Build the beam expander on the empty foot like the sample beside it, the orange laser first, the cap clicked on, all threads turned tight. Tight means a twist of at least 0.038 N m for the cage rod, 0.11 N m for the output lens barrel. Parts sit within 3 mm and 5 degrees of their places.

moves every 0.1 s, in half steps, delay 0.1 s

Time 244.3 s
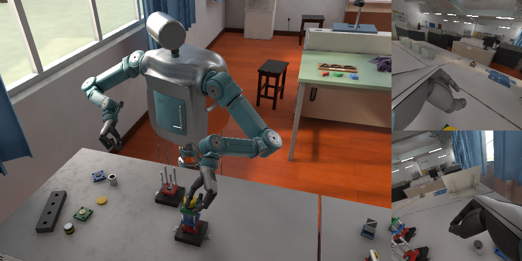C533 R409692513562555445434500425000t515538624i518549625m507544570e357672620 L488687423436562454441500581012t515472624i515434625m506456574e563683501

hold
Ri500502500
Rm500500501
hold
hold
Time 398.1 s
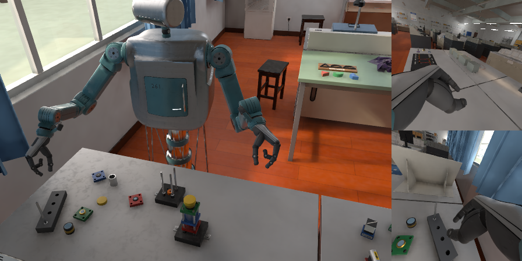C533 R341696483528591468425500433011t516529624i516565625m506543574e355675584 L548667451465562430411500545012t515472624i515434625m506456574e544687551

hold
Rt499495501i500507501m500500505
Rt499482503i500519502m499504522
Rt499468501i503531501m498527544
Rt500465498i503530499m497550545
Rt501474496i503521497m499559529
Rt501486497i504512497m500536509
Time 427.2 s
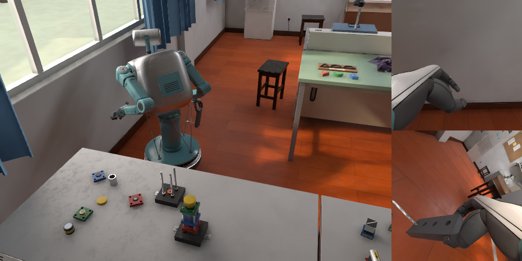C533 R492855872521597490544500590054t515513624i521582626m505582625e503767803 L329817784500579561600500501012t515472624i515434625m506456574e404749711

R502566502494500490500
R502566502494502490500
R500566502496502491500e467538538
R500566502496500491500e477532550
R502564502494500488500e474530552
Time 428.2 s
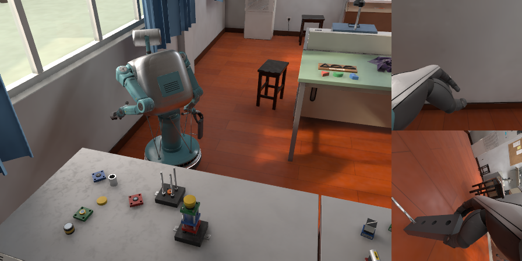C533 R493884873536592482545500589054t515513624i521582626m505582625e487782820 L329817784500579561600500501012t515472624i515434625m506456574e404750711

hold
hold
hold
R507500497500500498500
R514502493499500496500
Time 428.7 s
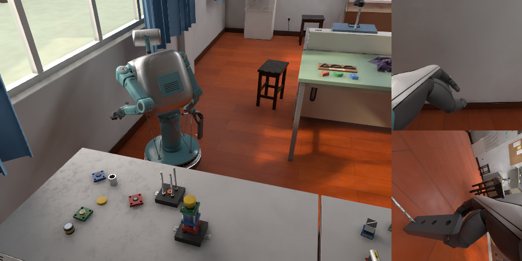C533 R494885873537591481546500589054t515513624i521582626m505582625e487783820 L329817784500579561600500501012t515472624i515434625m506456574e404750711

R521504490495500493500
R525506487494500490500
R528506486496500491500
R528508486496500491500
R528508486494500488500
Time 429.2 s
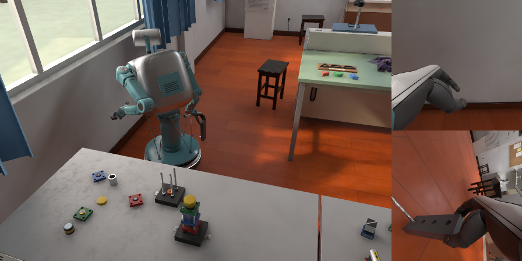C533 R501887869543587478545500589054t515513624i521582626m505582626e486783821 L329817784500579561600500501012t515472624i515434625m506456574e404750711

R527506488494500488500
R521504488495500493500
R516504491497500495500
hold
R502498498500500498500
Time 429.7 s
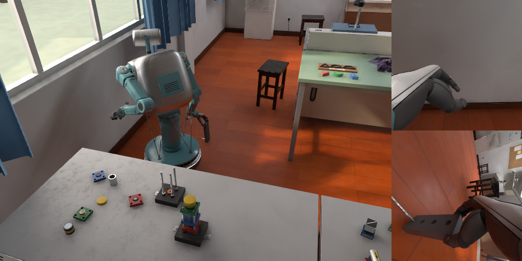C533 R506888867549584475546500589054t515513624i521582626m505582626e485784823 L329817784500579561600500501012t515472624i515434625m506456574e404750711

hold
hold
R500498500
hold
hold
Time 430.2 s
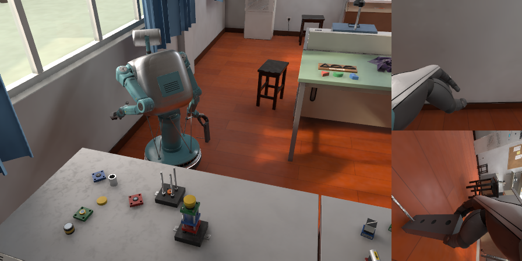C533 R506888866549584475545500589054t515513624i521582626m505582626e485784823 L329817784500579561600500501012t515472624i515434625m506456574e404750711

hold
R491500504
R479504510
R470506514
R465508517
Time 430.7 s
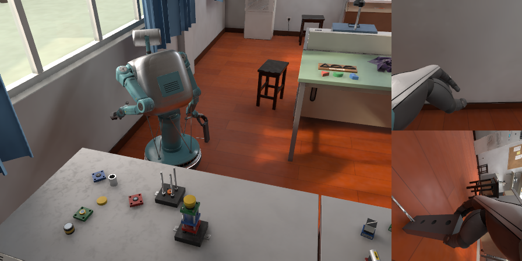C533 R503889868549584475546500589054t515513624i521582626m505582626e482785825 L329817784500579561600500501012t515472624i515434625m506456574e404750711

R463508518
R463506518
R468504515
R475502513
R479500512
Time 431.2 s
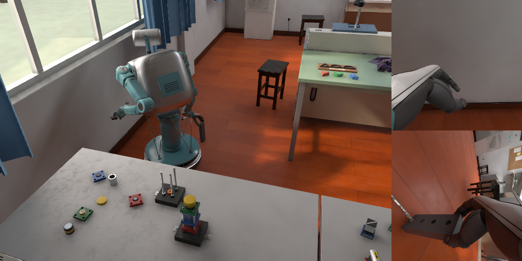C533 R494891872549583475545500589054t516513624i521582626m505582626e476787829 L329817784500579561600500501012t515472624i515434625m506456574e404750711

R479500510
R481500510
R484500507
R488500506
hold
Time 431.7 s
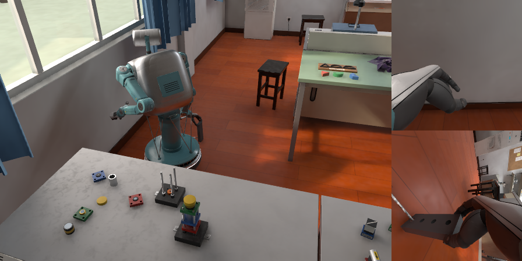C533 R490892874549583475546500589054t516513624i521582626m505582626e473788832 L329817784500579561600500501012t515472624i515434625m506456574e404750711

hold
hold
hold
hold
hold
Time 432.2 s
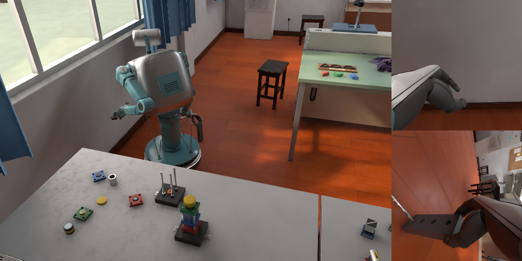C533 R490892874549584475545500589054t516513624i521582626m505582626e472788832 L329817784500579561600500501012t515472624i515434625m506456574e404750711

hold
hold
hold
hold
hold
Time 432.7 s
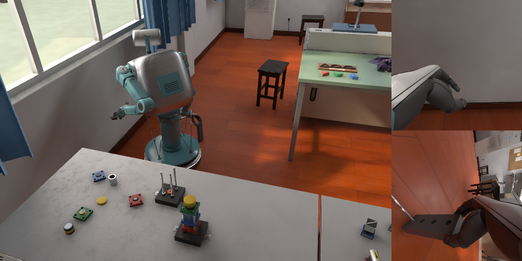C533 R490892874549584475545500589054t516513624i521582626m505582626e472788832 L329817784500579561600500501012t515472624i515434625m506456574e404750711

hold
hold
hold
R495498503
R488498506
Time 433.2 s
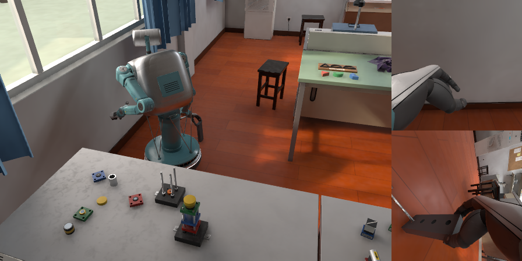C533 R490892874549583475545500589054t516513624i521582626m505582626e472788832 L329817784500579561600500501012t515472624i515434625m506456574e404750711

R486498507
R486498507
R486496507
R486496507
R486498507
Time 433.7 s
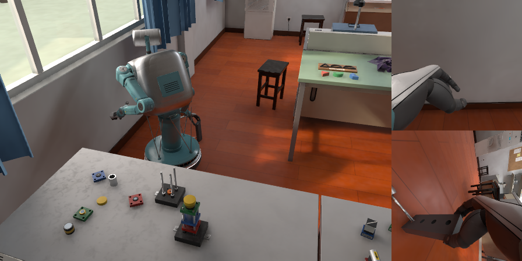C533 R486892876549583475545500589054t516513624i521582626m505582626e470788833 L329817784500579561600500501012t515472624i515434625m506456574e404750711

R486498507
R484498509
R484498509
R482498508
R482498508
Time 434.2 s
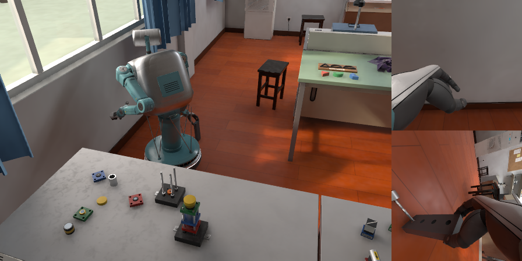C533 R482892878549583475545500589054t516513624i521582626m505582626e467789835 L329817784500579561600500501012t515472624i515434625m506456574e404750711

R479498510
R479498510
R479498512
R481498512
R481498510
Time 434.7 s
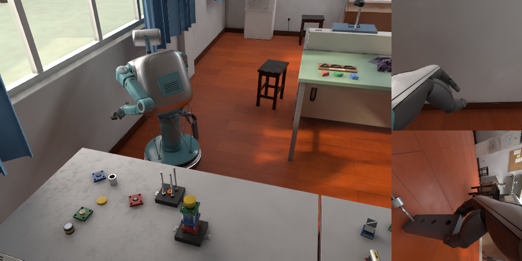C533 R478892881549584475545500589054t516513624i521582626m505582626e464789837 L329817784500579561600500501012t515472624i515434625m506456574e404750711

R481498510
R482498508
R484498507
R491498504
R495498503
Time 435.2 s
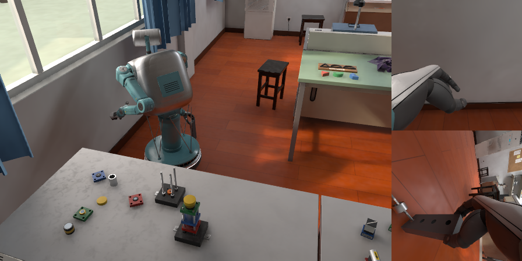C533 R473892883549584475545500589054t516513624i521582626m505582626e460789840 L329817784500579561600500501012t515472624i515434625m506456574e404750711

hold
hold
hold
hold
hold
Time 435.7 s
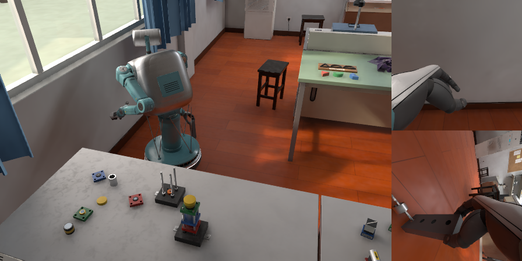C533 R473892883549584475545500589054t516513624i521582626m505582626e459789841 L329817784500579561600500501012t515472624i515434625m506456574e404750711

R502498500502500502500
R504496499503500505500
R507496497503500507500
R507494495503500507500
R507494495505500507500
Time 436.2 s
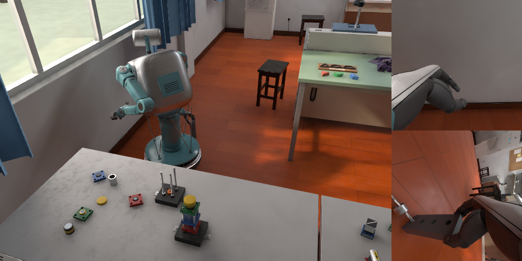C533 R474891882545586477545500589054t516513624i521582626m505582626e464789837 L329817784500579561600500501012t515472624i515434625m506456574e404750711

R505494497506500510500
R505494497506500510500
R507494497504500509500
R509492498505500507500
R507492497505500507500
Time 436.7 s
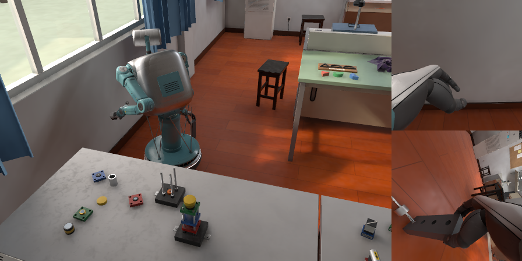C533 R476890882538590481545500589054t516513624i521582626m505582626e470788831 L329817784500579561600500501012t515472624i515434625m506456574e404750711

R507490495504500509500e530496484
R507488497504500509500e536494487
R509486496506500510500e540492486
R510484494506500512500e541490482
R512482494506500512500e540488478
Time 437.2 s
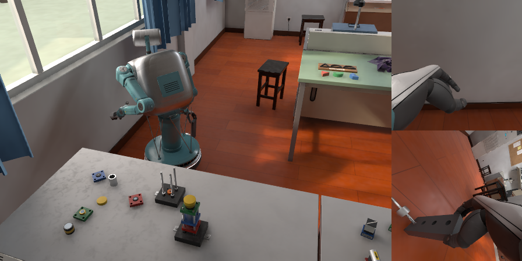C533 R478888881531594485545500589054t515513624i521582626m505582626e479786827 L329817784500579561600500501012t515472624i515434625m506456574e404750711

R512480494506500512500
R512478494508500512500
R512478494508500512500
R512478494505500513500
R512478494505500513500e525484473
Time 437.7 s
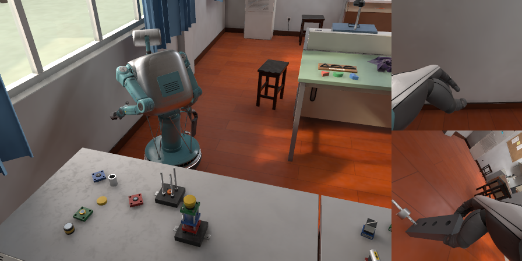C533 R480883879520597490545500589054t515513624i521582626m505582625e488782821 L329817784500579561600500501012t515472624i515434625m506456574e404750711

R512478494508500512500e523484472
R512478494508500512500
R513478495506500512500
R512478494506500512500
R510484494506500510500
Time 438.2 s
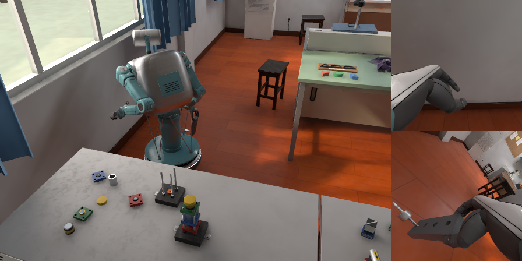C533 R483878878510599495545500589054t515513624i521581626m505582625e495778815 L329817784500579561600500501012t515472624i515434625m506456574e404750711

R507488495505500507500
R502492498
R502494498502500502500
hold
hold
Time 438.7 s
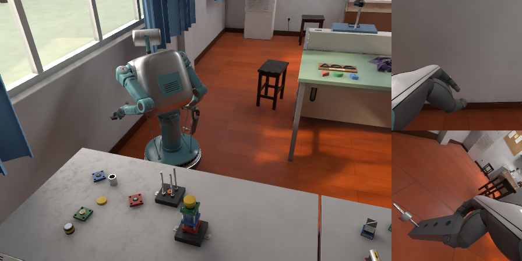C533 R484877877507600497545500589054t515513624i521581626m505582625e496776813 L329817784500579561600500501012t515472624i515434625m506456574e404750711

hold
hold
R500490502
R500482500
R502472500
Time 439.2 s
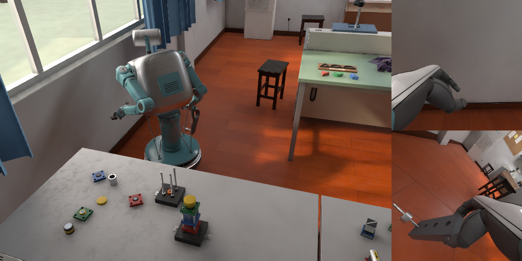C533 R484875878506600497545500589054t515513624i521581626m505582625e497776813 L329817784500579561600500501012t515472624i515434625m506456574e404750711

R504462501
R504446501
R504436499500498502500
R504432499e541464489
R506430501e541462493
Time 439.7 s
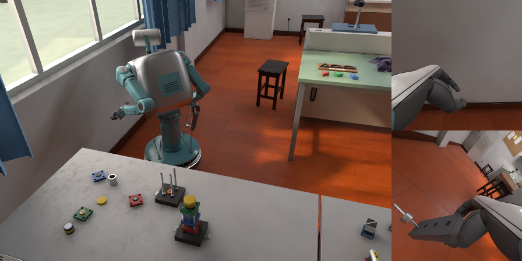C533 R485862877506600497545500589054t515513624i521581626m505582625e505769810 L329817784500579561600500501012t515472624i515434625m506456574e404750711

R506428501502498500500e537462492
R506426499e533462491
R506430499e530464492
R506434501e528464494
R504444499500498502500
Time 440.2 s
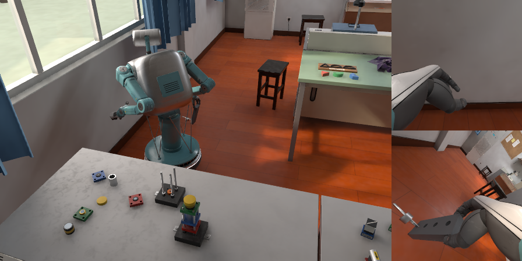C533 R487844878506600497544500590054t515513624i521581626m505582625e514759807 L329817784500579561600500501012t515472624i515434625m506456574e404750711

R504454501
R502468500
R500480500t504539488m499486497
R500488500
hold
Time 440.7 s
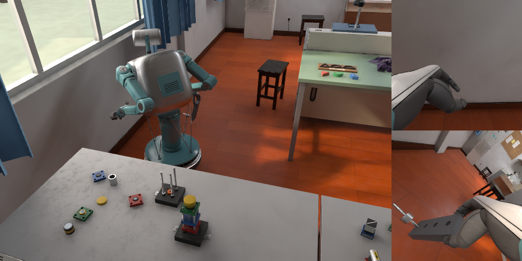C533 R487836877506600497543500590054t515513624i521582626m504582625e517755807 L329817784500579561600500501012t515472624i515434625m506456574e404750711

hold
hold
hold
hold
hold
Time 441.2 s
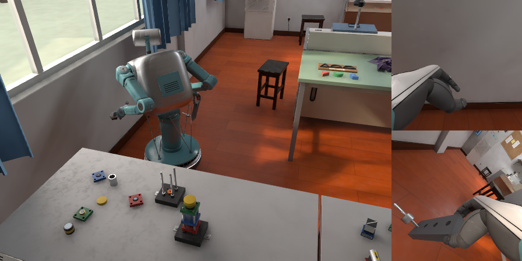C533 R487836878506600497543500590054t515513624i521582626m504582625e517755807 L329817784500579561600500501012t515472624i515434625m506456574e404750711

hold
R500494500
R500490500502500500500e492500488 L500494500
R500482500e485498476 L500484500e494490490
R498474502e483496474 L498476500502500500500e493484486
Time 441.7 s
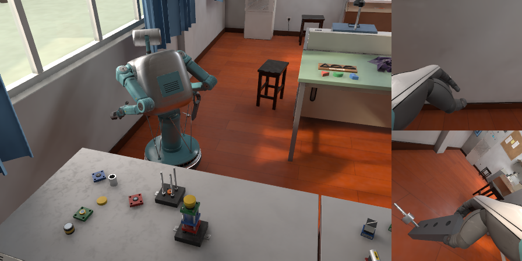C533 R487835878506600497543500590054t515513624i521582626m504582625e515755805 L329815784500579561600500501012t515472624i515434625m506456574e404749711

R498466500e485490476 L500470500e493480484
R500460500502500502500e487484477 L500464500e495478485
R500454500e489480477 L500456500e497474485
R500448500e488478479 L500450500e498472483
R500448502e490478481 L500452500e497472485
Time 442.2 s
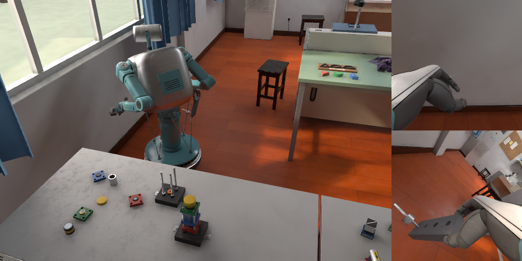C533 R487824878505600498543500590054t515513624i521582626m504582625e512751798 L329804784500578562600500501012t515472624i515434625m506456574e402742706

R500452500e491478486 L500456498e497472485
R500456500e492478488 L500458500e497474487
R500456500e494476488 L500460500e498476489
R500458500e494476490 L500462500e499476494
R500458500e494474490 L500460500e501476494
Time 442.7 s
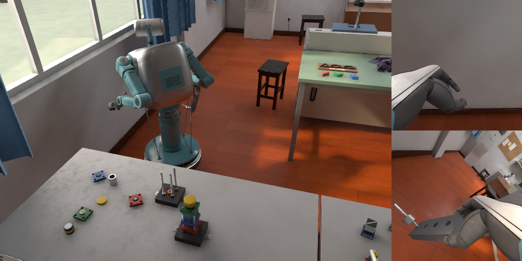C533 R487813878505600498543500590054t515513624i521582626m504582625e510745795 L329793784500578562600500501012t515472624i515434625m506456574e402735703

R500454500e494474490 L500456500e501474494
R500456500e494474490 L500460500e501474494
R498454500e494472490 L500458500e499474494
R498456500e493472492 L500458500e498472491
R500456500e493472492 L500460500e496472491
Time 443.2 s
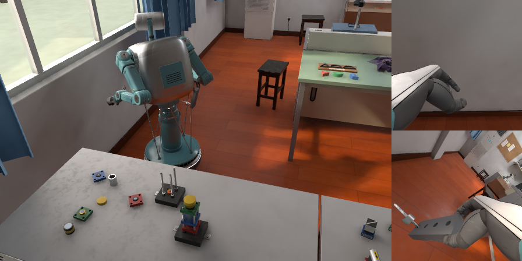C533 R487802878505600498543500590054t515513624i521582626m504582625e508738793 L329782784500578562600500501012t515472624i515434625m506456574e402728702

R500454500e493470492 L500458500e494470488
R500454500t502539489e493468492 L500458498e494468488
R500452498e493468492 L498456498e492468488
R500454500e495470493 L498458500e492470490
R500456500e495470495 L500460500e494470490
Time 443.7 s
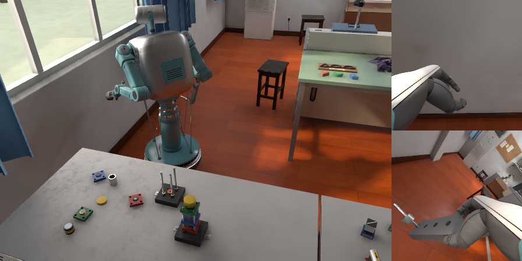C533 R487790878505600498543500590054t514513624i521582626m504582625e506730791 L329771784500578562600500501012t515472624i515434625m506456574e400721699

R500458500e493470494 L500460500e494470490
R500454500e493470494 L500458500e492468490
R500454500e493468494 L500458500e492468490
R500454500e493468494 L500458500e492466490
R500458498e493468496 L500460500e492466492
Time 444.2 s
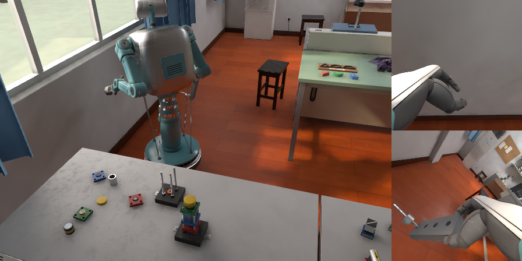C533 R487779878505600498543500590054t514513624i521582626m504582625e504722790 L329760784500578562600500501012t515472624i515434625m506456574e398712697

R498456500e493466496 L500460500e492466492
R498452500e491466496 L500456500e490464490
R500452500e491466496 L500456500e488464489
R500458500500500500500e491466496 L500460498e490464492
R500458500e491466496 L500460498e490464492
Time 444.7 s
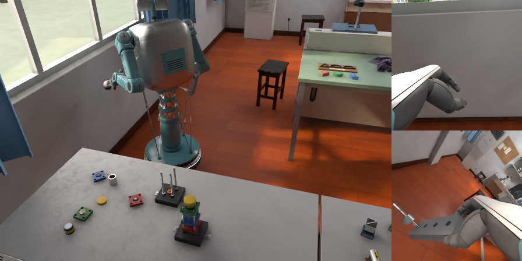C533 R487769878505600498543500590054t514513624i521582626m504582625e502715789 L329750784500578562600500501012t515472624i515434625m506456574e396705695

R500454498e491466496 L500458500e486464489
R500454498e491466494 L500460500e486464491
R500456500e489466495 L500460500e486464491
R500458500e486466497 L498460500e489464493
R500460500e486466497 L498464500e495464497
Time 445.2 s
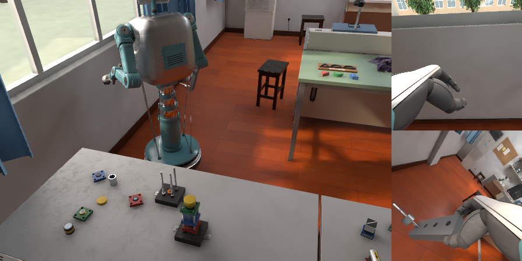C533 R487757878506600498543500590054t514513624i521582626m504582625e498704787 L329738784500578562600500501012t515472624i515434625m506456574e392693692

R500466500e486464497 L500470500e498466500
R500472500500500500500e484470497 L500476500e500470500
R500480498e482482496 L500482500e500480500
Re487494495 L500490500498500500500e500492500
hold
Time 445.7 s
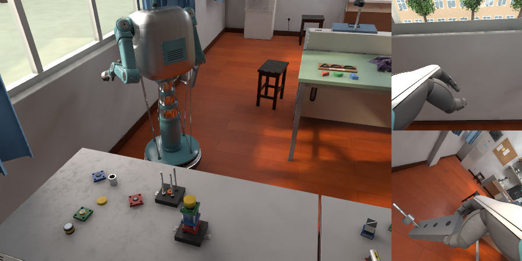C533 R487752877506600497543500590054t514513624i521582626m504582625e494698786 L329732784500579562600500501012t515472624i515434625m506456574e392687692

hold
hold
hold
L500500498
hold
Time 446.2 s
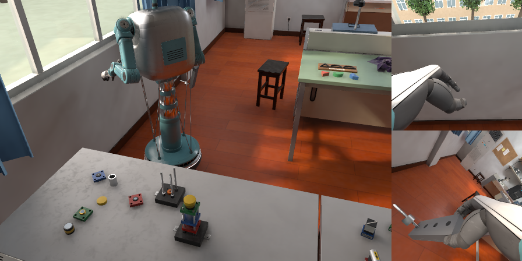C533 R487752878506600497543500590054t514513624i521582626m504582625e494698786 L329732784500579561600500501012t515472624i515434625m506456574e392687692

hold
B500500501
B499501504
B498503509
B498504514
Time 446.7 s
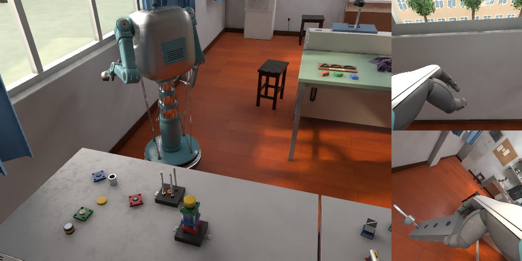C533 R486752878506600497542500591054t514513624i521582626m504582625e494698786 L329732782499579561600500502012t515472624i515434625m506456574e392687691

R498494500 B497506519
B496507524
B495508529
B495509533
B494510537
